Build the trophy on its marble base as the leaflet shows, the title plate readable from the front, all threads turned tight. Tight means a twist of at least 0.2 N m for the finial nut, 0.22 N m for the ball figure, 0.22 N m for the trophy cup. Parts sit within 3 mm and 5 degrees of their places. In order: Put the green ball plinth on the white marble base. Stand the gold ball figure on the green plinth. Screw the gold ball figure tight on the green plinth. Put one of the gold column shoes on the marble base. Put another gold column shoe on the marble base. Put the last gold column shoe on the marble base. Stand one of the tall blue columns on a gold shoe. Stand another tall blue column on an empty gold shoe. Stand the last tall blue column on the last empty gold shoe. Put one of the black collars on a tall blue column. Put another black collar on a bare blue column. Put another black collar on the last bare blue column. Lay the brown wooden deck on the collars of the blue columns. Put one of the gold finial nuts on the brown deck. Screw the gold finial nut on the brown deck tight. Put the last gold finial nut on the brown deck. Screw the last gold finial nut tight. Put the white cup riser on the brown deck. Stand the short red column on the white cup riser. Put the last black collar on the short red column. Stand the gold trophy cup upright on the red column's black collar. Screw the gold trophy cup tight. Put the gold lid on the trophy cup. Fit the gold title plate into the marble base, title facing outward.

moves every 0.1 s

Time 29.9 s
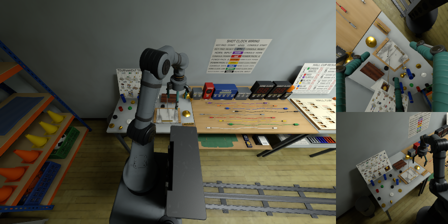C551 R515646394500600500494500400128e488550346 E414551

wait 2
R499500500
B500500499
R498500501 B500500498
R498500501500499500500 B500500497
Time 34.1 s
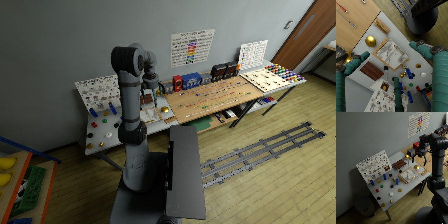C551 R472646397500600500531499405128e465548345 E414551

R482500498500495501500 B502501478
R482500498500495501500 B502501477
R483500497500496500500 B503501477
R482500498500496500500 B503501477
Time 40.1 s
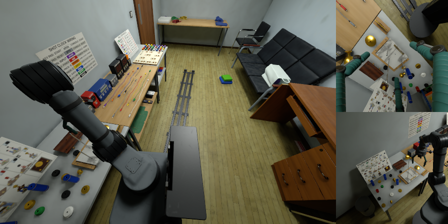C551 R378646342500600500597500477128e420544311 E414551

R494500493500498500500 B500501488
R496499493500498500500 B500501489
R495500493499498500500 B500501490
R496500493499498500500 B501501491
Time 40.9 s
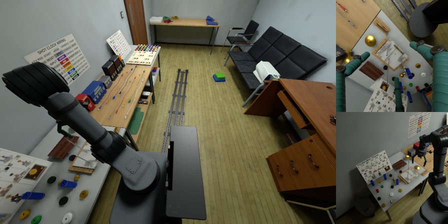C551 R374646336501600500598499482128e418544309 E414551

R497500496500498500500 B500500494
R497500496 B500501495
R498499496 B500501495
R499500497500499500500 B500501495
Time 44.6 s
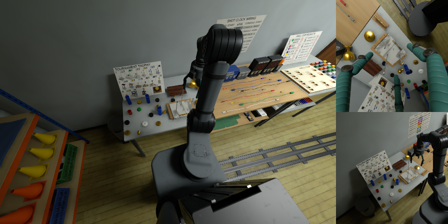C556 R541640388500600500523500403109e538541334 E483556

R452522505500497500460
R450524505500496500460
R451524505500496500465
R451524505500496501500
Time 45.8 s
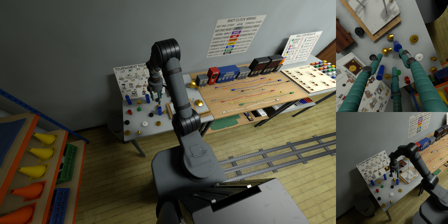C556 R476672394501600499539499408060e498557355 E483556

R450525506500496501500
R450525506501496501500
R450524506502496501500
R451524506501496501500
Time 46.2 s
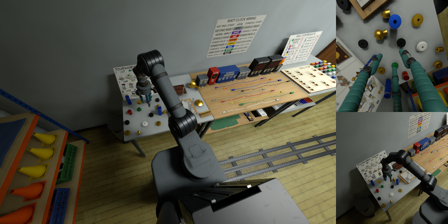C556 R455683396501600499544499410060e482570359 E483556

R451524506501496501500
R451524506501496501500
R454524506501497501500
R468523505501498501500
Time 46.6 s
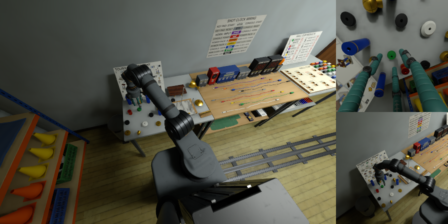C556 R435694398501600499549499413060e468587360 E483556

R483521504
R494512503
hold
R500500501501499501500
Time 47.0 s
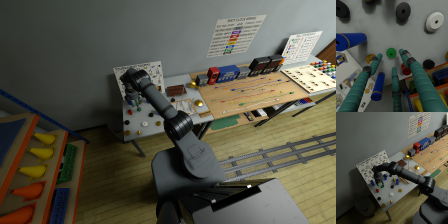C556 R432698399500600500549500413060e465594361 E483556

hold
hold
hold
hold
R502510501
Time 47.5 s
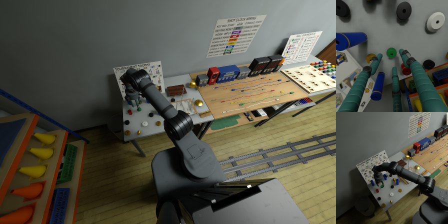C556 R432699399500600500550500413060e465594361 E483556

R503521501
R502524501
R501519501
R500513500
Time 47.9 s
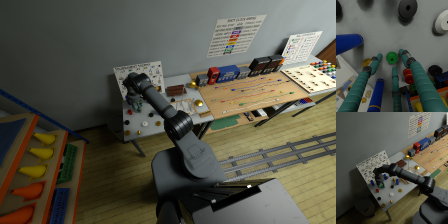C556 R433708399500600500550500413060e465601362 E483556

R500508500
hold
hold
hold
R500500500500500500475
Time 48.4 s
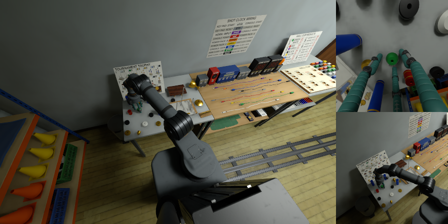C556 R433709399500600500550500413060e464602362 E483556

hold
hold
hold
hold
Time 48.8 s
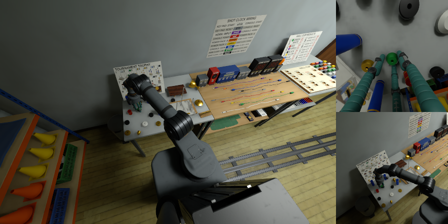C556 R433709399500600500550500413040e464602362 E483556

hold
hold
hold
R500486500
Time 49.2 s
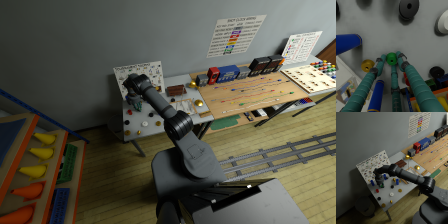C556 R433709399500600500550500413038e464602362 E483556

R500471500500501500500
R504458499500502500500
R512454498499505500500
R528460498499512500500
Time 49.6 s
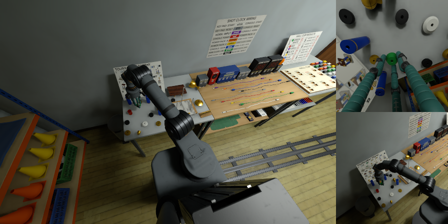C556 R436691399499600500544501410038e468588361 E483556

R543470497499519499500
R550477496499522499500
R551480496499523500500
R552480496499523500500
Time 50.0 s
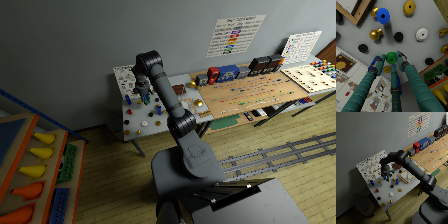C556 R457681397499600501513501401038e481571359 E483556

R552480496499523499500
R552481495499523499500
R552481495499523499500
R552480495499523499500
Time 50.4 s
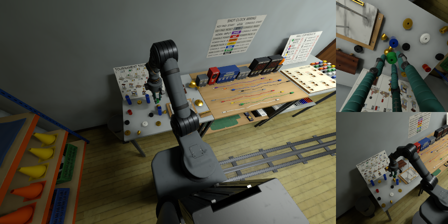C556 R480672395499600501479500402038e496559356 E483556

R552480496499523499500
R552481496499523499500e529483488
R552481496499523499500
R551480495499522499500
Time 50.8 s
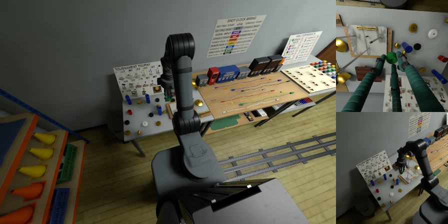C556 R502663393499600501447500415038e510551351 E483556

R552480496499523499500
R552481496499523500500
R551484496499522500500
R547496496500521499500
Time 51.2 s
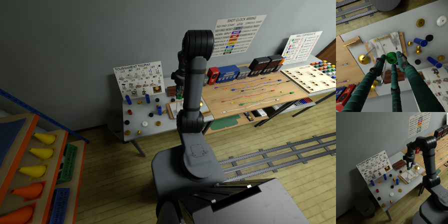C556 R524656391499600500422499438038e523546345 E483556

R540511496500518499500
R526527498499511499500
R513539500499505499500
R504544500500502499500
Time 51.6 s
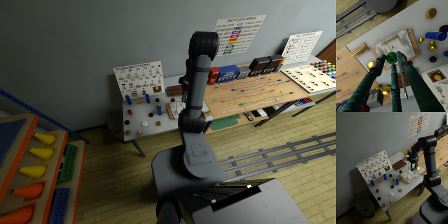C556 R534669390500600499413499451038e530550351 E483556

R500544500
R499544500
R499543500
R499537501
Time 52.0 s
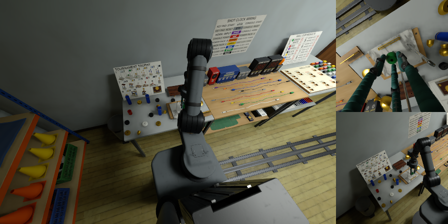C556 R534688390500600499413500451038e531560363 E483556

R499528501
R499515500
hold
hold
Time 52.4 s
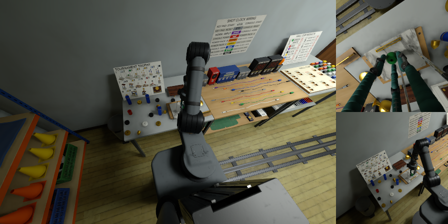C556 R534693390500600500413500451038e531565368 E483556

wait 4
R499501499
R497502499
R496503498
R496506498
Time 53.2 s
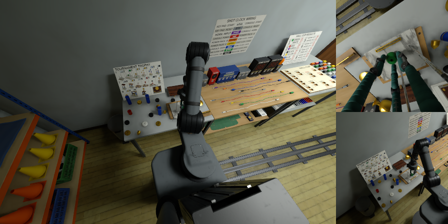C556 R533694390501600501413501451038e530565368 E483556

R500500500500500500500
hold
hold
R500500500
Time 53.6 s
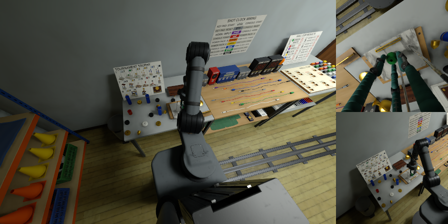C556 R534694390501600501413501451038e531565368 E483556

hold
hold
R500501500
hold
R500501500
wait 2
R500501500
R499503500
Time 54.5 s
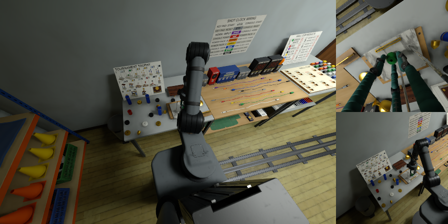C556 R534694390500600501413501451038e531565368 E483556

R499504500
R499505500499500500500
R499506500
R499506500
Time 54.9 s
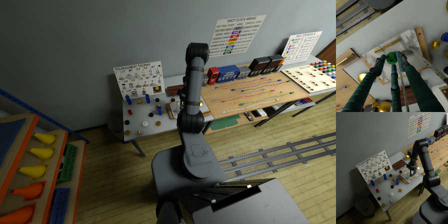C556 R533696390500600500413500451038e531567369 E483556

hold
hold
R500500500
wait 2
R500505500
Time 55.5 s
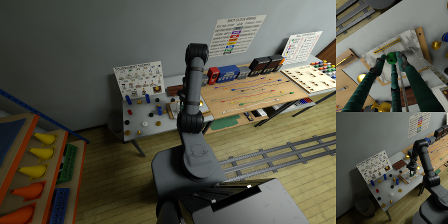C556 R533696390500600500413500451038e530567369 E483556

R500510499
R500512500
R500511500500500500513
R500507500
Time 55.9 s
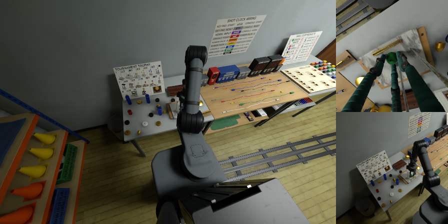C556 R533701390500600500413500451038e531571372 E483556

hold
hold
hold
hold
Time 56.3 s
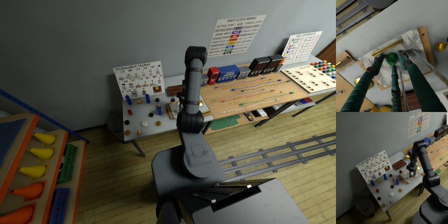C556 R533702390501600500413500451051e531571372 E483556

hold
hold
hold
R500487500
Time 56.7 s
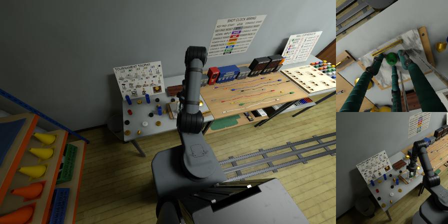C556 R533702390500600500413500451051e531571372 E483556

R500472500
R500459500
R500452500
R500449500
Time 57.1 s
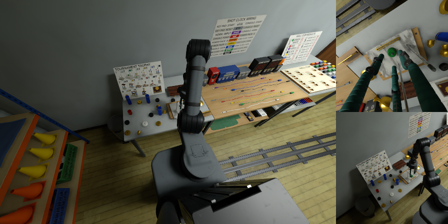C556 R533685390501600500413501451051e530559362 E483556

R500449499
R500449499
R499451499499500500505
R494461498
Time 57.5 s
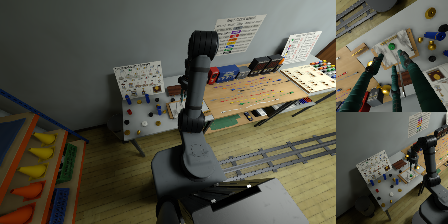C556 R533663390501600501413501451051e529548348 E483556

R488475496499500499500
R476495492499500497500
R465512488499501495500
R458521486500502494500
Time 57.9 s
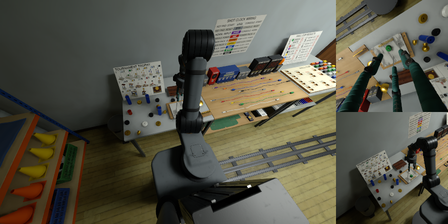C556 R523659386504600500413504452056e521546343 E483556

R456523487500502494500
R456522492500501494500
R456521500500501495500
R457520513500501496500
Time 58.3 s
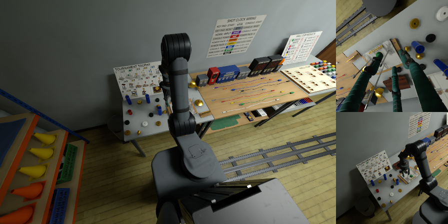C556 R504669383514599499412512454056e504550348 E483556

R458518523500501496500
R459516528501501496500
R460516528501501496500
R460516527501501497500
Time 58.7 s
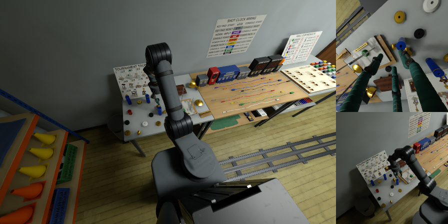C556 R487677394521598499412518455056e489563357 E483556

R461517527501501497500
R469522523501500497500
R479528518501500498500
R492527511
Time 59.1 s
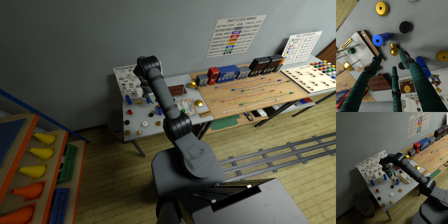C556 R473686403526597498413522456056e478580364 E483556

R502523504
R504513501
hold
hold
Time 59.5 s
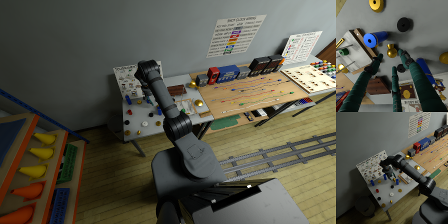C556 R473693404525597499413522456056e477584365 E483556

hold
R501500500
hold
hold
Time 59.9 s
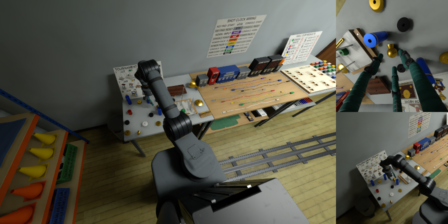C556 R474693405525597499413522456056e477584365 E483556

hold
R502509499500499500500
R504518498
R506523499
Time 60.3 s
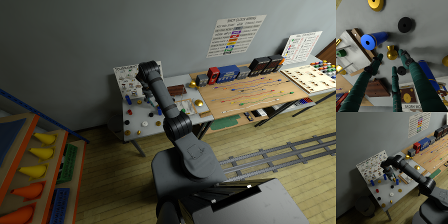C556 R475698404525597499413522455056e477586366 E483556

R506523500
R505518500
R503512500
R502508500501499500500
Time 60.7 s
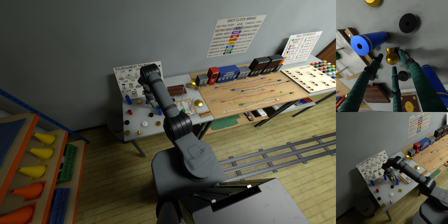C556 R477705404525597499413522455056e477591368 E483556

R502506500
hold
hold
R500500500500500500480
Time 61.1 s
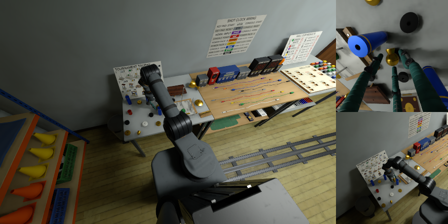C556 R477706404525597500414523455056e477592368 E483556

hold
hold
hold
hold
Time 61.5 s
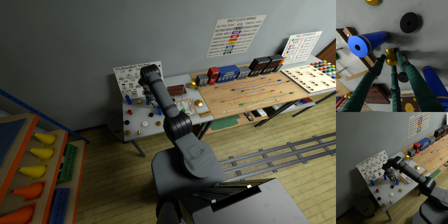C556 R477706404525597500414523455041e477592368 E483556

hold
hold
hold
R500486500
R500471500
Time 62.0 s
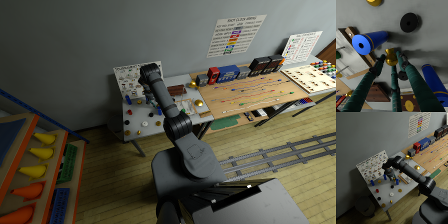C556 R477702404525597500414523455041e478590368 E483556

R500458499
R501451499500500500500
R506450498502498502500
R514455497506496505500
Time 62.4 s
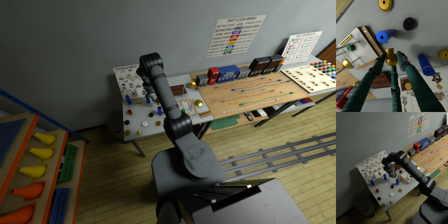C556 R479682403522597504414522453041e482574362 E483556

R524466495511493509500
R530477493514490511500e533455468
R532482492516490512500e533463467
R530484491516490511500
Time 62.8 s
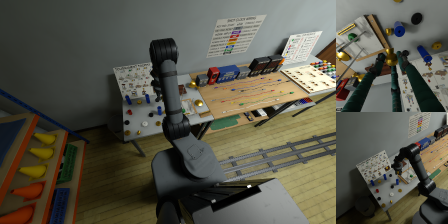C556 R491671401503596529418519446041e496554348 E483556

R527485491516490510500
R526487492515490509500
R526487492515491507500
R527486494516492507500e533499489
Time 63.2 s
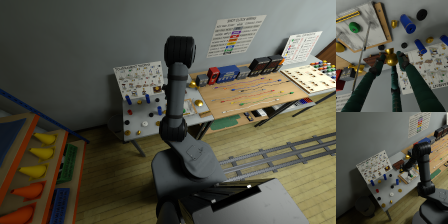C556 R503665397485585550424522439041e509548339 E483556

R527485494517492508500e536504488
R526485493517492508500e540510490
R526485492517493507500e547514492
R529485492519493506500
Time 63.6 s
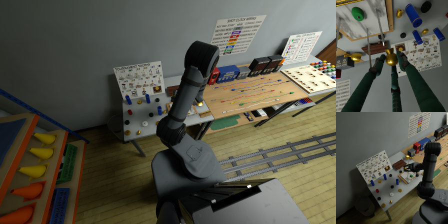C556 R514658394470567568428530438041e526550334 E483556

R532483493521492507500
R533483492522492508500
R533486491522493507500
R531497492521495506500
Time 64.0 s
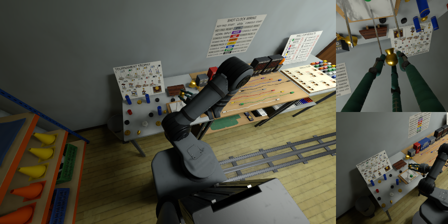C556 R527651390456538581431543442041e555562330 E483556

R527509492519496505500
R519520494513498504500
R511528497507499502500
R503533500
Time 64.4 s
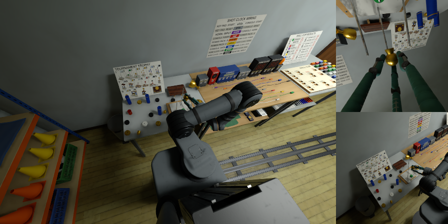C556 R534661388451520585430549448041e577585327 E483556

R500534500
R500533500
R501533500
R500533500
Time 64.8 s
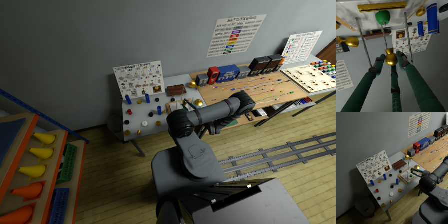C556 R534675388451521585430549448041e582600329 E483556

R500533500
R501529500
R501524500
R500515500
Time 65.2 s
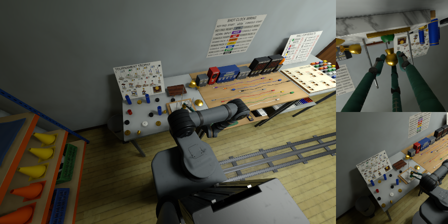C556 R534687388452521585430549448041e583613329 E483556

Re479502494
Re479497494
Re479497494
Re480498494
Re480498494
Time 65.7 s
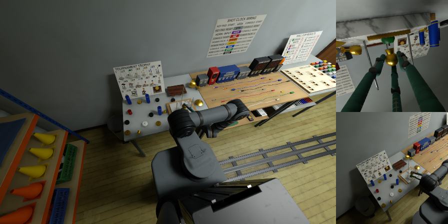C556 R534687388452522585430549448041e583614329 E483556

R500500500501500501500
hold
hold
hold
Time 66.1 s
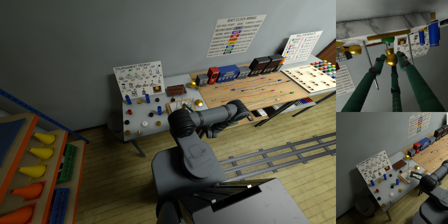C556 R534687388452521585430549448041e583615329 E483556

R499502500497500500500
R499505500494500500500
R499506500
R499505500
